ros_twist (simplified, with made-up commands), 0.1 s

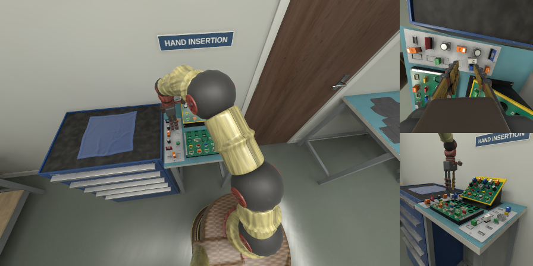R 608 309 90, -1 -1 -100, 96 27 -1, 40. Camera 49 191 820, 55 -4 -84, -8 -100 0

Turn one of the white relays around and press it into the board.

twist: {linear: {x: 0.021, y: 0.016, z: -0.056}, angular: {x: 0.00, y: 0.00, z: 0.00}}
gripper: {position: 0.040}
